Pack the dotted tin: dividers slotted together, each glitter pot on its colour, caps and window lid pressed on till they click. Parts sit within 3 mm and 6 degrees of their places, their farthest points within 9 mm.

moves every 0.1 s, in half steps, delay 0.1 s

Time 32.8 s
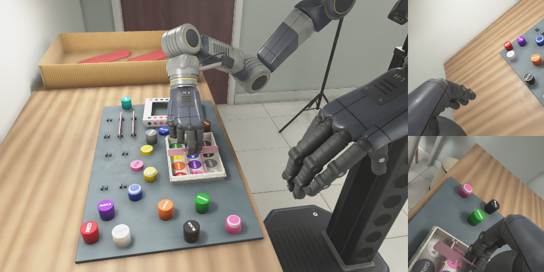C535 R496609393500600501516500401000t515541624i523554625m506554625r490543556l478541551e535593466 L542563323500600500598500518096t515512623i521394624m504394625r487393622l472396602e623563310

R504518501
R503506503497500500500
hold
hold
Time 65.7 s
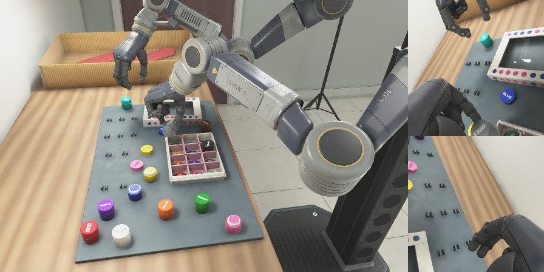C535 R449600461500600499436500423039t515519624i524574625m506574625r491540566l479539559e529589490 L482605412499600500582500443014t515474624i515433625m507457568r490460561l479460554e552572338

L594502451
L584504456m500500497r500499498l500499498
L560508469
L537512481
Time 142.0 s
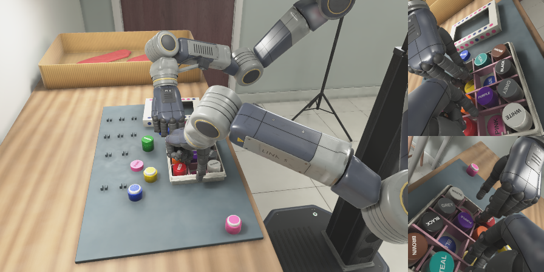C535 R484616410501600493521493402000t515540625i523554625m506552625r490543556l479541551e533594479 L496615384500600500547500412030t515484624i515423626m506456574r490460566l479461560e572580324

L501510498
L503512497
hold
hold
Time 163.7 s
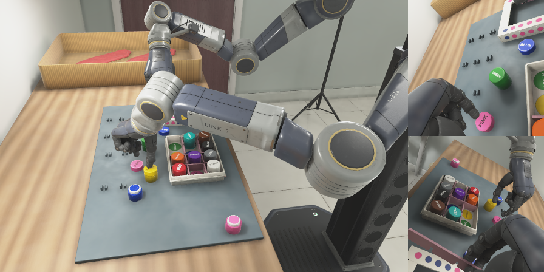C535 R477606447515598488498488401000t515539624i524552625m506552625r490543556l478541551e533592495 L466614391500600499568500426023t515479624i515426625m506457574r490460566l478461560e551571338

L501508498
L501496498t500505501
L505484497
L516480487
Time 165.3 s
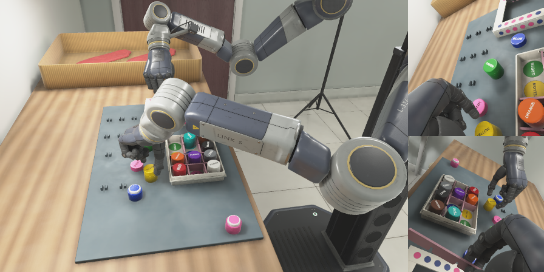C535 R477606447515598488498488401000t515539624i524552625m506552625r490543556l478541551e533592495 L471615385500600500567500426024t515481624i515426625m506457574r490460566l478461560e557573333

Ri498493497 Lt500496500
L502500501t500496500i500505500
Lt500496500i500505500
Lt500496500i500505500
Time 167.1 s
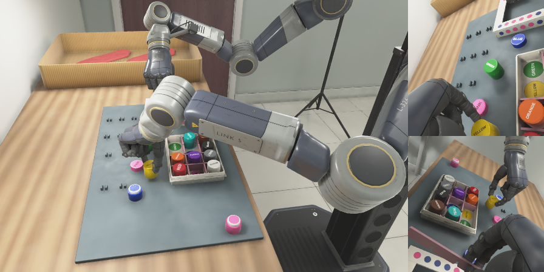C535 R477606447515598488498488401000t516540624i524553625m506552625r490543556l478541551e533592495 L471614385500600500568499426015t515474624i516433625m507456565r490459558l478459553e556573333

R509500468499494502500 L504468498500498500500m500499499r499499499l500499499
R513500441499490502500 L513456488502492501500e507480482
R516500419499486504500 L526452472502486501500
R521502403499482504500 L539468457500478500500m500499499r500498499
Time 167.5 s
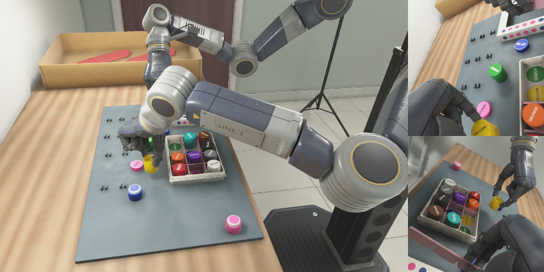C535 R478606440515598488502487401000t516540624i524553625m506552625r490543556l478541551e532592492 L472608384500600500569500428015t515474624i516433625m507456563r490458556l478458551e557570331

R521504397497482503500 L545488449500474500500
R520504402497482503500 L538498458500478500500
R518506416497484503500 L525500474500484500500
R512512445497490503500 L512500489
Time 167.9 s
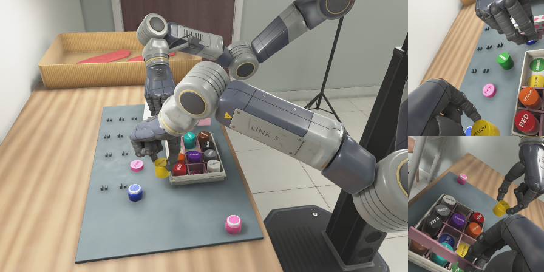C535 R482607418514598489516487402000t516540624i524553625m506552625r490543556l478541551e529590482 L480604374499600500580501441016t515474624i516433625m507455562r490457556l478458551e567571323

R506518471499496502500
R504514493 L502498501
R503504500
hold
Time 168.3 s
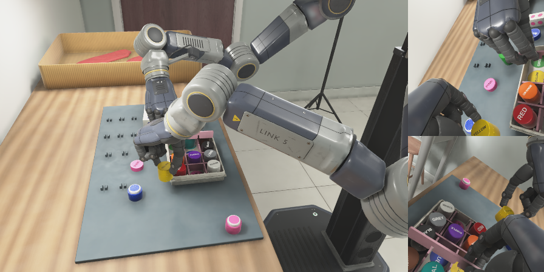C535 R483610410514598489521486403000t516540624i524553625m506552625r490543556l478541551e529589477 L481604373500600500582500443016t515474624i516433625m507455562r490457556l478458551e569572322

hold
R503502503497498500500
R502506504496498499500
R502510504
R502514504498500499500
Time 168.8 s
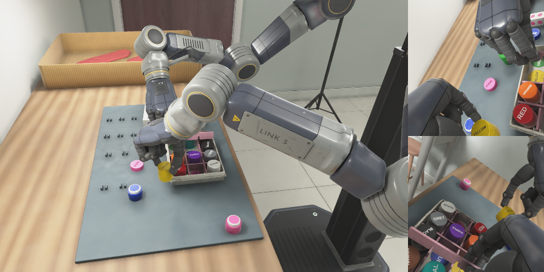C535 R483611410514598488522485404000t516540624i524553625m506552625r490543556l478541551e529589477 L481604373500600500582500443016t515474624i516433625m507455562r490457556l478458551e569572322

R503518503
R502516501
R502514501
R502514501
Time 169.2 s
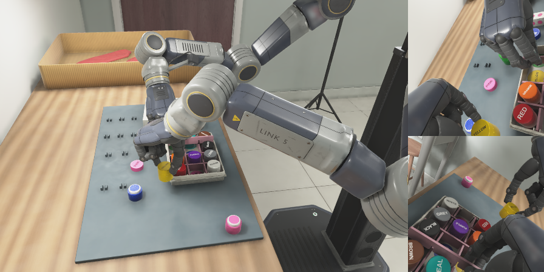C535 R483615410515598487521484404000t516540624i524553625m506552625r490543556l478541551e530590477 L481604373500600500582500443016t515474624i516433625m507455562r490457556l478458551e569572322

R503512503
R503508503
hold
hold
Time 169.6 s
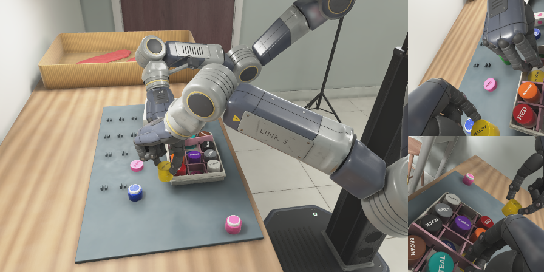C535 R483617410515598487521484404000t515540624i524553625m506552625r490543556l478541551e531591477 L481604373500600500582500443016t515474624i516433625m507455562r490457556l478458551e569572322

hold
R504496501499500504500e498502509
R504492501498500509500
R505488504497502513500
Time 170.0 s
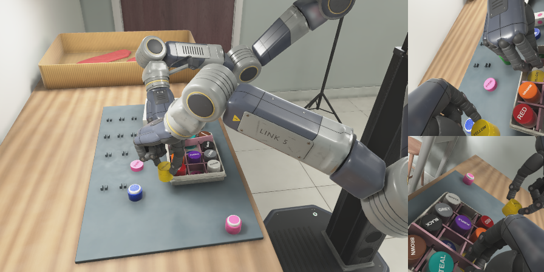C535 R483617410514598487522484404000t515540624i524553625m506552625r490543556l478541551e531591478 L481604373500600500582500443016t515474624i516433625m507455562r490457556l478458551e569572322

R504484501497502516500
R504486501498502514500
R503486503498500512500
hold
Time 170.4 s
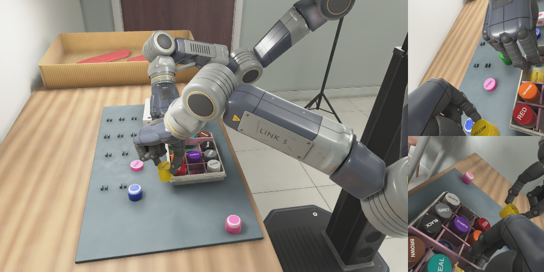C535 R484614410503599485522485404000t515540624i524553625m506552625r490543556l478541551e533594480 L481604373500600500582500443016t515474624i516433625m507455562r490457556l478458551e569572322

R502496501
hold
hold
hold
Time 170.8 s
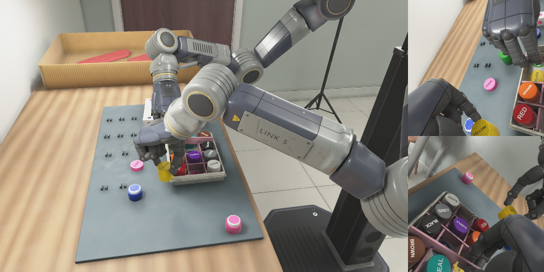C535 R484614410501599485523485404000t515540624i524553625m506552625r490543556l478541551e533595481 L481604373500600500582500443016t515474624i516433625m507455562r490457556l478458551e569572322

hold
R500500503
hold
hold
hold
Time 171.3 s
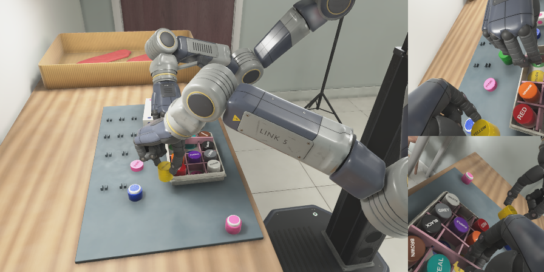C535 R483614410501599485523485404000t515540624i524553625m506552625r490543556l478541551e533595481 L481604373500600500582500443016t515474624i516433625m507455562r490457556l478458551e569572322

R500502500500502497500
R500504500500502494500
R500506500498502493500
R499506502501500493500
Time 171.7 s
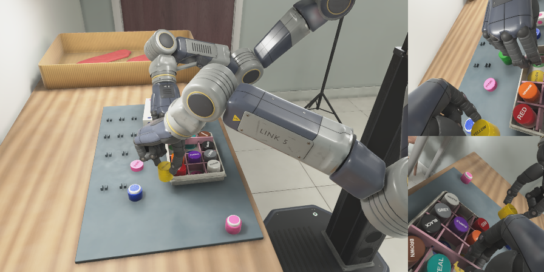C535 R483614410503599485522484404000t515540624i524553625m506552626r490543556l478541551e533594481 L481604373500600500582500443016t515474624i516433625m507455562r490457556l478458551e569572322

R502506501502500494500
R502506501500500497500
R502508501500500497500
R502504501
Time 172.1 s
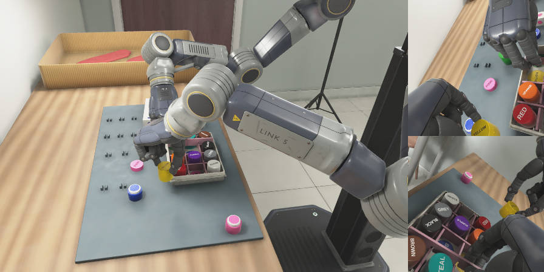C535 R483616410507599485521484404000t515540624i524553625m506552626r490543556l478541551e533594480 L481604373500600500582500443016t515474624i516433625m507455562r490457556l478458551e569572322

hold
hold
hold
hold
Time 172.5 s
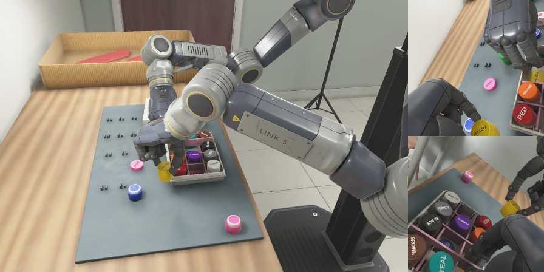C535 R483617410508599485521484404000t515540624i524553625m506552626r490543556l478541551e533594480 L481604373500600500582500443016t515474624i516433625m507455562r490457556l478458551e569572322

hold
R503500503500502503500
R503502503
R503504503 Lt502489498
R502506501
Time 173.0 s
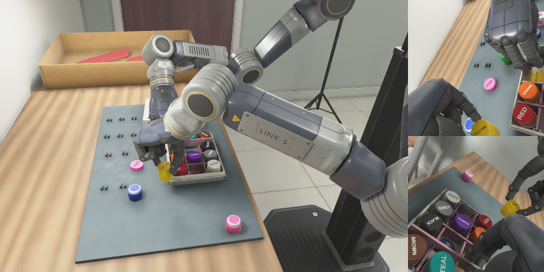C535 R483617410507599485520484403000t515540624i524553625m506552626r490543556l478541551e533594480 L481604373500600500582500443016t515474624i516433625m507455562r490457556l478458551e569572322

R502508501
R503508500
Rt500517494m499490495
R502504501
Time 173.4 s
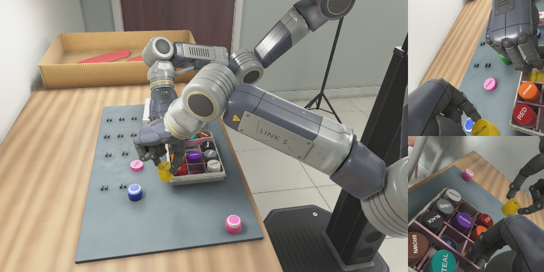C535 R483618410507599485520484403000t515540624i524553625m506553626r490543556l478541551e533594480 L481604373500600500582500443015t517474624i516433625m507455562r490457556l478458551e569572322

hold
hold
R502498501500500503500
R500498500499500504500
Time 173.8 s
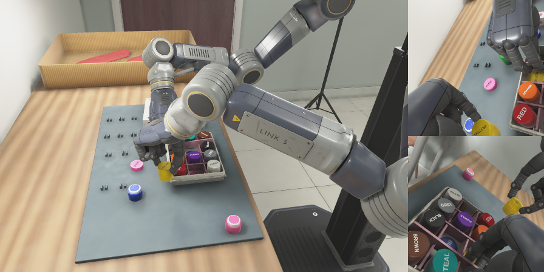C535 R483619410507599485520484403000t515540624i524553625m505553626r490543556l478541551e533595480 L481604373500600500582500443015t517474624i516433625m507455562r490457556l478458551e569572322

hold
R500500503500500503500
hold
R502500501
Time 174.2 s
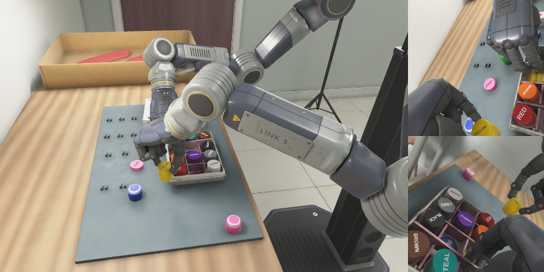C535 R483619410505599485520484403000t515540624i524553625m505553626r490543556l478541551e534595480 L481604373500600500582500443015t517474624i516433625m507455562r490457556l478458551e569572322

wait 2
Rt500508497i499496498m500495497 Lt500490497
Rt500499500i500499500m500499500
Rt500498500i500502500m500502500
Rt500498500i500503500m500503500
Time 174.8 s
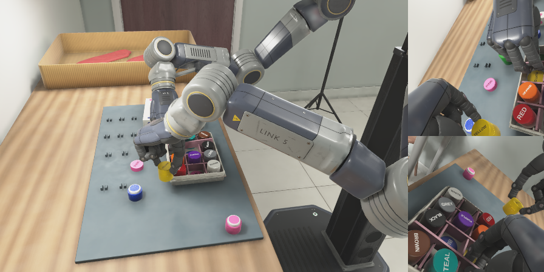C535 R483619410505599485520485403000t515539624i524554625m505553626r490543556l478541551e534595480 L481604373500600500582500443016t516474624i516433625m507455562r490457556l478458551e569572322

Rt500497500i500504500m500504500
Rt500495500i500505500m500506500r500499502l500499501
Rt500496500i500504500m501505499r500496504l500498505
Ri500503500r500499505
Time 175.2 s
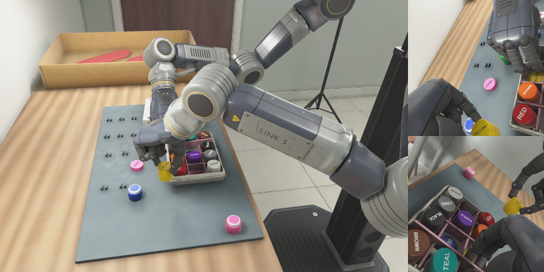C535 R483619410505599485520485403007t515535624i524558625m505557626r490543556l478541551e534595480 L481604373500600500582500443016t516474624i516433625m507455562r490457556l478458551e569572322

Rr500499503
Rr500501505
Rl501500502
R502496501
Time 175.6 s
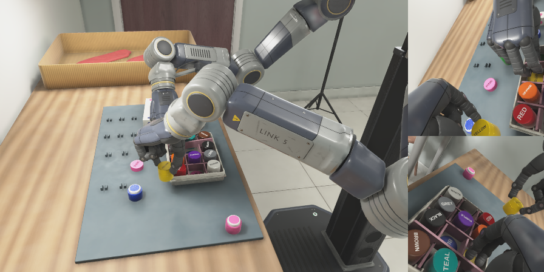C535 R483619410505599485520485403012t515533624i524560625m506561625r490541561l478539556e534595480 L481604373500600500582500443016t516474624i516433625m507455562r490457556l478458551e569572322

R502494501r500500502
R502490501l500500502
R503478503r500499501
R503462503l500500502 Lt499490498i501511497
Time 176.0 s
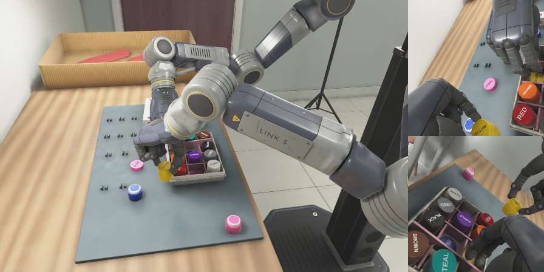C535 R483618410505599485520485403012t515533624i524560625m506561625r490541565l479539558e534595480 L481604373500600500582500443016t516474624i516433625m507455562r490457556l478458551e569572322

R506458502500508500500r500499501
R513470500502520501500
R518484500504530501500
R521494500504534501500
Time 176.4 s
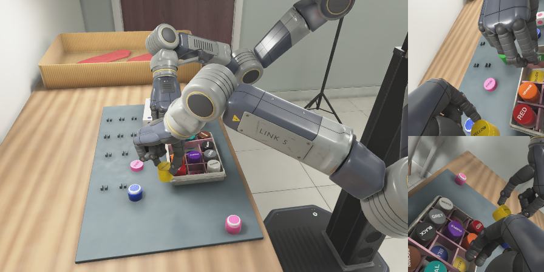C535 R484610410503599485514485402012t515533624i524560625m506561625r490540566l479539560e534595481 L481604373500600500582500443016t515475624i515434625m507455562r490457556l478458551e569572322

R520498498504534501500
R520500498503532500500
R518500500503532500500
R520498501506534500500
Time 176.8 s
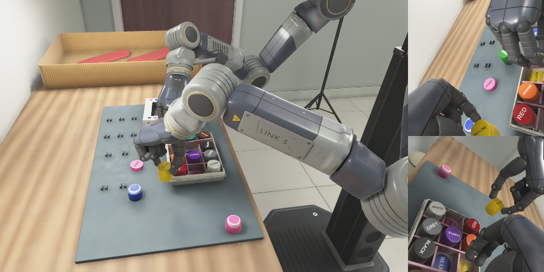C535 R488610410499599488489488401012t515533624i524560625m506561625r490540566l479539560e540601482 L481604373500600500582500443016t515475624i515434625m507455562r490457556l478458551e569572322

R521498500506534500500
R520498498503534500500
R520500498504534498500
R518500500504534498500
